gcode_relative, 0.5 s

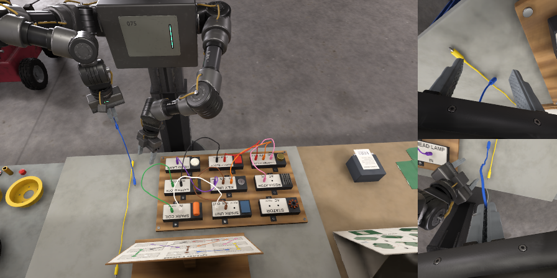R 404 -143 338, 0 0 -100, 43 -90 0, 3. L 401 -76 72, 30 -29 -91, 70 72 0, 70. Base. Camera 1059 180 1032, -61 3 -79, 5 100 0

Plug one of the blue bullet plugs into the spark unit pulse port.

T1 G91 G1 X0.5 Y0.0 Z8.9 A0.0 B0.0 C0.0 S0.0
